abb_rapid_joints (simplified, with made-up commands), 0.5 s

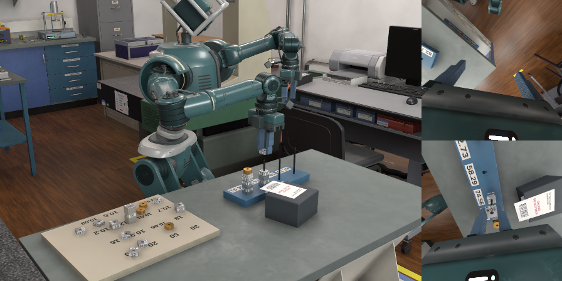R joints 84 58 -76 110 -90 100 -15, 429 -266 154, -1 0 -100, 91 -41 -1, 23. L joints 109 48 -95 118 -74 92 -110, 381 169 209, 0 0 -100, 0 100 0, 110. Torso joints 404. Base. Camera 879 -1665 678, -39 86 -32, 91 41 -1
T_ROB_R: MoveAbsJ [83.6,58.4,-76.0,109.7,-90.0,99.6,-14.5], v10, fine, tool0;
T_ROB_R: g_MoveTo 23.3;
T_ROB_L: MoveAbsJ [109.5,47.6,-95.3,118.2,-74.2,91.9,-109.6], v10, fine, tool0;
T_ROB_L: g_MoveTo 110.0;
Set_torso [404.1];
Set_base [0.0,0.0,0.0];

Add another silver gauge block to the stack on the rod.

T_ROB_R: MoveAbsJ [80.8,58.7,-77.2,110.3,-92.5,96.6,-14.6], v60, fine, tool0;
T_ROB_R: g_MoveTo 19.6;
Set_base [-0.1,-0.1,0.0];
